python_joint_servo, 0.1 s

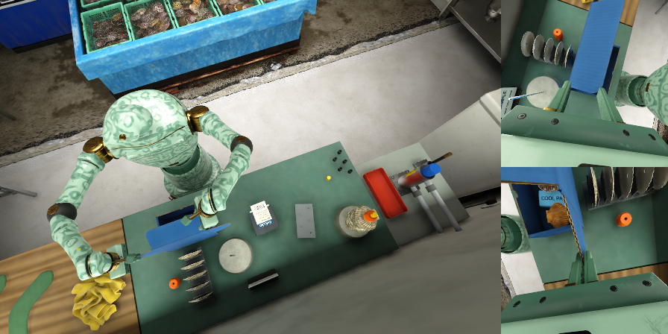R joints 121 30 -85 65 -112 120 -92, 633 -179 210, -1 26 -97, 100 0 -1, 2. L joints 128 29 -77 67 -103 120 -78, 597 123 324, 4 -46 -89, -100 -7 0, 50. Torso joints 179. Base. Camera 783 290 1225, -33 9 -94, 33 94 -3
right.servo_j([2.110, 0.525, -1.489, 1.134, -1.952, 2.101, -1.612])
right.gripper.move(0.002)
left.servo_j([2.238, 0.504, -1.347, 1.169, -1.798, 2.099, -1.369])
left.gripper.move(0.050)
torso.move(0.179)
base.move(0.000, 0.000, 0.000)

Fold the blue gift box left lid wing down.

right.servo_j([2.112, 0.524, -1.490, 1.133, -1.952, 2.103, -1.613])
right.gripper.move(0.000)
left.servo_j([2.318, 0.481, -1.536, 1.007, -1.865, 2.234, -1.664])
